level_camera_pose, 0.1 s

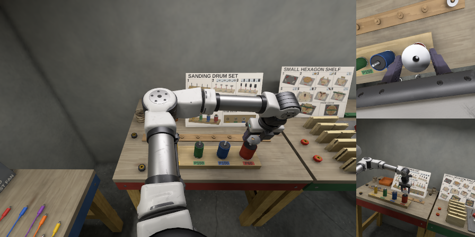R 312 486 432, 0 96 29, 100 0 0, 58. Base. Head 0 41. Camera 634, 0 66 75, 100 0 0
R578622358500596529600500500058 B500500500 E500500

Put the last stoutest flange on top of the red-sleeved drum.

R578623358500596529600500500049
